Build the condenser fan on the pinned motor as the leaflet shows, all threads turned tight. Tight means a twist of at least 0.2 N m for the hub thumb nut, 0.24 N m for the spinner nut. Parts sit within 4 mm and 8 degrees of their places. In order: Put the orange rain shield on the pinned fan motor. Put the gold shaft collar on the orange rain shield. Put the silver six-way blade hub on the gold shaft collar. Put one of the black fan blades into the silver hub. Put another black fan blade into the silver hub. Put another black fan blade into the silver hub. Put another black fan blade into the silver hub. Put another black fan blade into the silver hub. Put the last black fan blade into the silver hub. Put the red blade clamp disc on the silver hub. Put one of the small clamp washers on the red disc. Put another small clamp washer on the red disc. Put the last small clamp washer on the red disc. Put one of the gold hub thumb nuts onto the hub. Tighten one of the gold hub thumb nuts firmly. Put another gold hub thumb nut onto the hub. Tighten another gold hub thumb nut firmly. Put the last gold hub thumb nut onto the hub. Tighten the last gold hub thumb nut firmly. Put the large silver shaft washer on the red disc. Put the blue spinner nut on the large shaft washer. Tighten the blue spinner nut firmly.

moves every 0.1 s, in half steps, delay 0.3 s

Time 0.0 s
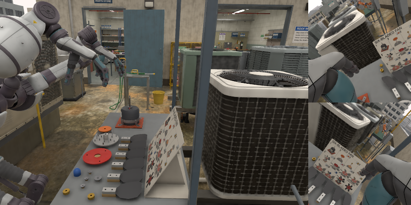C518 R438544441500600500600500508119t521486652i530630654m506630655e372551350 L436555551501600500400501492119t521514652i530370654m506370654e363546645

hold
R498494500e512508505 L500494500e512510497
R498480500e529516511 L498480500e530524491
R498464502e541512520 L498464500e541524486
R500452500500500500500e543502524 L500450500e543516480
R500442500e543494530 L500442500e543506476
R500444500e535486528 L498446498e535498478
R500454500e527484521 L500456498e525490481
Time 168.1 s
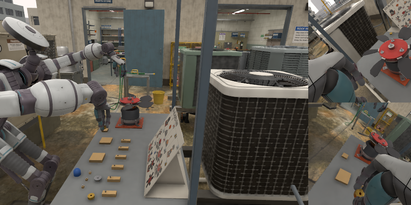C518 R437617500500600501512499599015t521540653i533575655m509577654e356556393 L431579673501600500407501536027t521465653i534419655m509418655e306554728

R541464629502486498500e606468584
R541466631502488500500e604474592
R541472629502488500500e597476597
R541470631502486498500e591476603
R541472629502486498500e584478608
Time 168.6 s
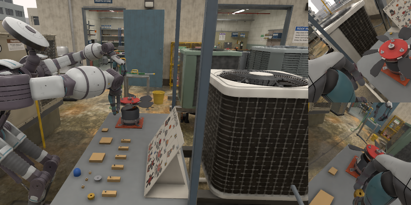C518 R447607533499600502500498600015t521540653i533575655m509577654e386547412 L431579673501600500407501536027t521465653i534419655m509418655e306554728

R541474631502488498500e578486612
R541478631502490498500e570490613
R541480631502492498500e564494617
R541484625500494498500e556494618
R534498605e543500601
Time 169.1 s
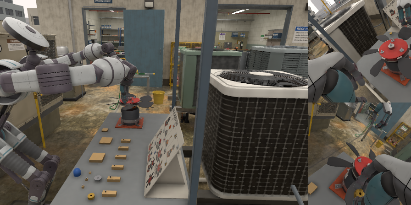C518 R457600566499600502488498599015t521540653i533575655m509577654e409542440 L431579673501600500407501536027t521465653i534419655m509418655e306554728

R524510578e529506574
R515522539e513510537 Le498496500
R505528510e505514508
R502520496e500510496
Re498504494
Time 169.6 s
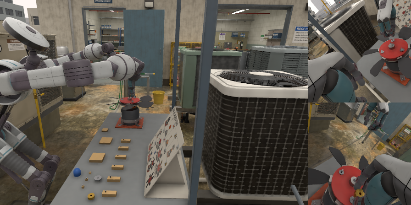C518 R465599592499600502485498599015t521540653i533575655m509577654e421541467 L431579673501600500407501536027t521465653i534419655m509418655e306554728

hold
hold
hold
hold
R500506498
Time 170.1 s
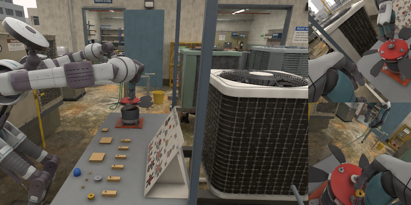C518 R466603594499600502485498599015t521540653i533575655m509577654e422543468 L431579673501600500407501536027t521465653i534419655m509418655e306554728

R500510498502500498500
R500512498
R500508498t502520493i498489496
R500508500
R500508500
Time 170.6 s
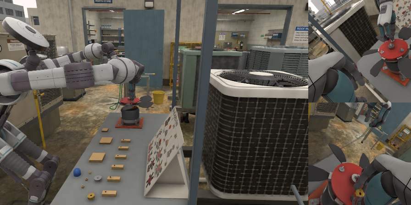C518 R466604593500600503485497599015t521540653i533575655m509577654e422544468 L431579673501600500407501536027t521465653i534419655m509418655e306554728

R500508500
R500506500
R500504500
hold
hold
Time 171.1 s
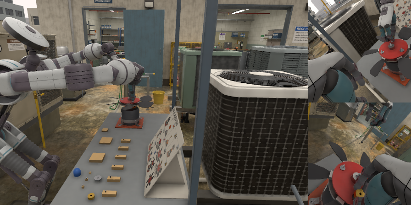C518 R466606593500600503485497599015t520540653i533575654m509577654e422545467 L431579673501600500407501536027t521465653i534419655m509418655e306554728

hold
R498502500500514500500
R498504500500532500500e489464485
R498504500500550500500
R498502500500562500500e477416488
R498502500502564500500
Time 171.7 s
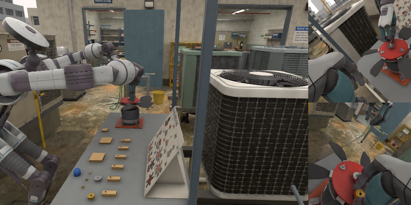C518 R466607593500600503488497599015t520540653i533575654m509577654e422545467 L431579673501600500407501536027t521465653i534419655m509418655e306554728

R498502500502560500500e473392518
R498502500500556500500
R498502500500554498500e475404542
R498504502498554498500e488450531
R500502502498554500500t505519494e503496514
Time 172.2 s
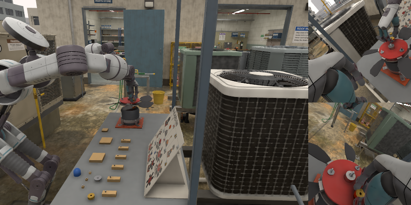C518 R466608593501600503537497593015t519540653i533575654m509577654e417525466 L430579673501600500407501536027t521465653i534419655m509418655e306554728

R502504500500556500500e511518511
R504504502500566500500e519530519
R502502504498580500500
R504502504498590502500e515492575
R504502504498596500500
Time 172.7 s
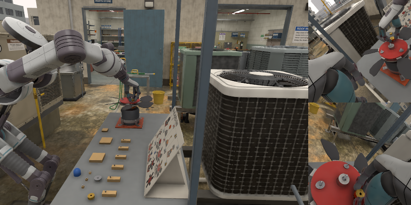C518 R465608594502600502572498569015t520540653i533574654m509577654e414514472 L430579673501600500407501536027t521465653i534419655m509418655e306554728

R504504504498600500500e510480611
R504502504498604500500e520514606
R504502504498606502500
R504504502498608502500
R502504502498608502500e508524609
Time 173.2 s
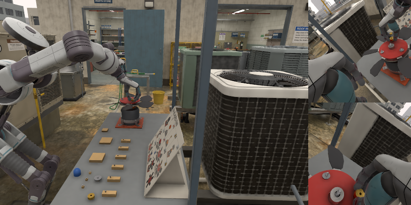C518 R466608594502600501600499494015t520540653i533574654m509577654e417513489 L430579673501600500407501536027t521465653i534419655m509418655e306554728

R502502502498608502500e501518602
R502502502498596502500
R502502502500576502500e503526564
R500502500500544502500
R500502500500518502500
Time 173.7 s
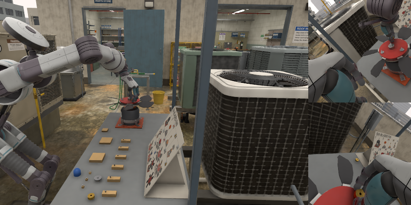C518 R467608594501600501554500416015t520540653i533574654m509576654e421520513 L430579673501600500407501536027t521465653i534419655m509418655e306554728

R498502500
hold
Rt503515496i499492498m500493497
R500500500500504502500t501505499i500497499m500498499
R500500500500502502500t499500500i499500500m500501500
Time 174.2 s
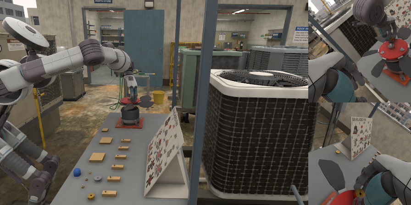C518 R467608595501600500521500402015t520540653i533574654m509576654e421523521 L430579673501600500407501536027t521465653i534419655m509418655e306554728

R500500500500476500500t500499500i499501500
R500500500500444500500
R498500500500412500500t500499500i500501500m500501500e494466439
R498500498500394500500t500498500i500503500m500503500
R496498498500386498500t499496499i500504499m500505499e491468397
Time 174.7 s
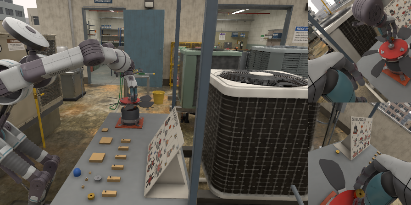C518 R467608595500600500525500403018t520538653i533576655m508578654e421523521 L431579673501600500407501536027t521465653i534419655m509418655e306554728

R498500498502384500500i500504499m500503500e492482387
R498498498502386500500t500498500i500502500m500501500
R500500496502390500500e491508379
R500500498502394500500i500501500
R500498498504398500500t501501500i500501500e490528393
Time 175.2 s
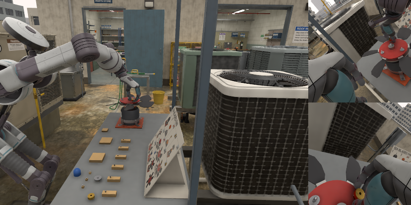C518 R467608594500600499586499449026t520535653i533580654m508582654e419516500 L430579673501600500407501536027t521465653i534419655m509418655e306554728

R500500498504408500500
R502498498504416500500e491522435
R502500500502426502500e493518455
R504498500502432502500m501500500
R502500500502436502500
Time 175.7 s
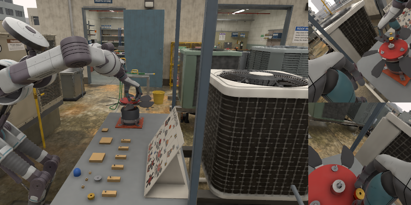C518 R467608594500600499592500539028t521534653i533582654m508582654e418521475 L431579673501600500407501536027t521465653i534419655m509418655e306554728

R502500498504438502500e512576467
R502500500504438502500e520610473
R504500498502436502500
R504502498500432502500
R502500502500426502500
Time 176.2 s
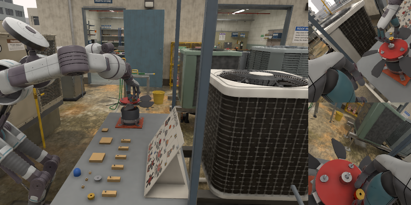C518 R466608594501600499547500588028t521534653i533582654m509582654e418530466 L430579673501600500407501536027t521465653i534419655m509418655e306554728

R500502502500420502500
R500500502500412502500e523556566
R500500502500404502500
R500500502498396502500i500501500e528526616
R500502504498388502500t500503500i500497500m500497500
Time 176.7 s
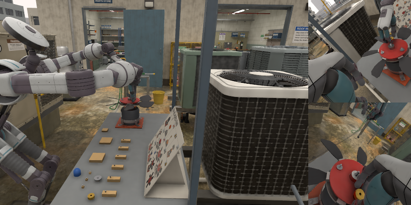C518 R467608594501600500486500599028t521534653i533582654m509582654e424553469 L430579673501600500407501536027t521465653i534419655m509418655e306554728

R500498504498386502500t500504500i500496500m500496500e518500644
R500500504496394502500t500504500m500496500
R500496502496408500500t500504500i500496500m500496500e502482612
R498498502496438500500t500499500i500496500m499500500
R498498502496470500500i500496500
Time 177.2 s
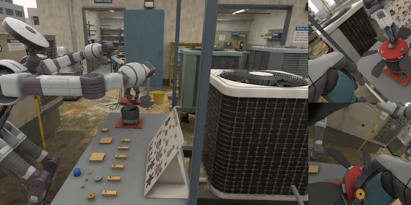C518 R467608594500600502413499549023t521536653i533580654m509580654e429561495 L431579673501600500407501536027t521465653i534419655m509418655e306554728

Rt499503499i500501500m500499500
Rt500508498i500499499m500497499
Rt501513497i499497499m500495499
R498500500500520500500t501513497i499495498m500495498
R498498500500552500500t500508498i499496499m500497499e504504448
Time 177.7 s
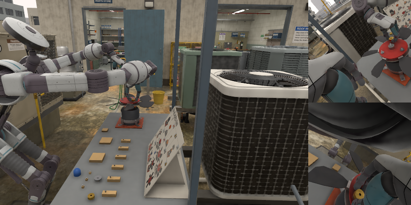C518 R467608594500600501400500505022t522535653i534576655m509578654e429559511 L431579673501600500407501536027t521465653i534419655m509418655e306554728

R498500500500584500500t500509498m500497499
R500500500500608500500t500508498e493504375
R498500500502618500500t500509498
R498498500504616500500t500510498i500495499m500496499e480484364
R500498500504608500500t501512497m500495498
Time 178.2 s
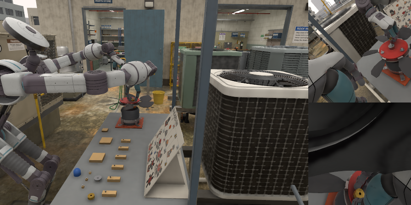C518 R467608594500600499407501536018t522538653i533577654m509576654e429559502 L431579673501600500407501536027t521465653i534419655m509418655e306554728

R500498500504598498500
R498500502504590498500m499495498e474454420
R498498502504582498500
R500498502504574498500e479428464
R500500502502570498500
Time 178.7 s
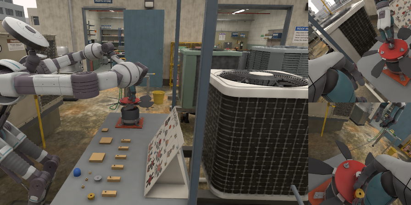C518 R467608594500600498477502597018t521538653i534576654m509576654e425555473 L430579673501600500407501536027t521465653i534419655m509418655e306554728

R500500502502568498500
R500498502502566498500
R500498500500566498500
R500500500500568498500
R500500502498570498500
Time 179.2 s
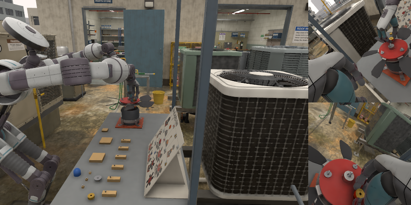C518 R467608594499600500542500591018t521538653i534576654m509576654e420538465 L431579673501600500407501536027t521465653i534419655m509418655e306554728

R500500502498578500500t503511497
R502500502498586500500e509470565
R502500500498596498500
R502500500498608498500e512470607
R502500500496618500500e511474625
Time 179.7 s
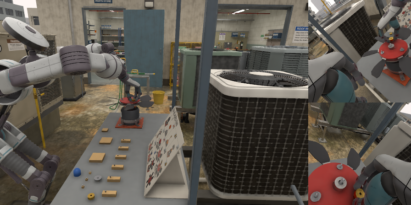C518 R467608594499600501582500557018t521538653i534576655m509577654e419527471 L430579673501600500407501536027t521465653i534419655m509418655e306554728

R502500500496622500500
R502500500496624500500e510508631
R502500498496626500500
R500498498496616502500t501505499i499498499m500498499e504524607
R500500498496598502500t500501500i500501500m500501500e493502594
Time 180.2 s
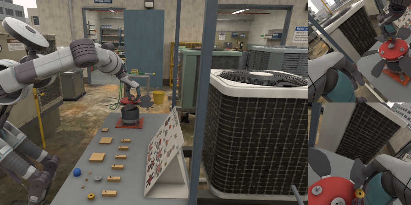C518 R467608594500600502591501459018t522538653i534576655m509576654e422522496 L430579673501600500407501536027t521465653i534419655m509418655e306554728

R500498498496548502500t500499500
R500498498496482502500i500501500m500501500e492478499
R500500496498424500500t501500500i500501500m500501500
R498498498498392500500t500499500i500502500m500502500
R496498498498378500500t500497499i500504500m500503500
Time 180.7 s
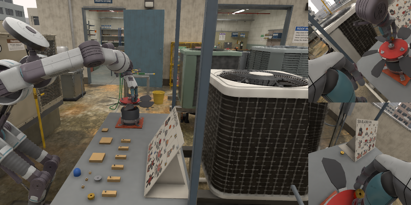C518 R467608595501600501529501404020t521536653i534577655m509577654e422525518 L431579673501600500407501536027t521465653i534419655m509418655e306554728

R498498500500374500500i500503500e495494375
R498500500502378500500t500499500i500503500m500502500e492502369
R498500498502382500500m500502500
R498500498502388500500e488526383
R500500496502396500500
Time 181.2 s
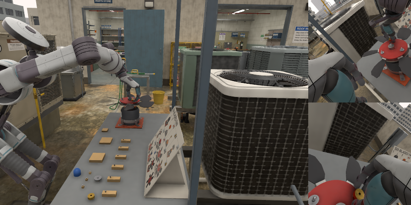C518 R467608594500600499592500460026t522534653i534581654m509580654e421520498 L430579673501600500407501536027t521465653i534419655m509418655e306554728

R502498498502406500500t499500500e490530421
R502498498504418500500
R502498500504426500500
R502502500502432502500
R504502498502434502500e506548478
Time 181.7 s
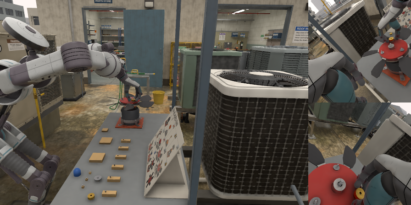C518 R467608594500600498586501551028t522534653i534582655m509582654e419525472 L431579673501600500407501536027t521465653i534419655m509418655e306554728

R504500500502434500500e511572483
R502500500502432500500e519612489 Le502502500
R500500500500430502500e522640502
R502502498500426502500e522644526
R502504500500416502500e522642556
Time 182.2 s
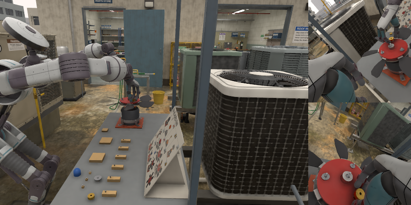C518 R467608594501600500542500591028t521534653i534582655m509582654e419537464 L430579673501600500407501536027t521465653i534419655m509418655e306554728

R502502502500408502500e522626586
R500504502498400502500e522588610
R500502502498392502500t500501500i500499500
R500500502498382500500t500504500i500496500m500496500
R500502502496378500500t500505500i500495500e516468642
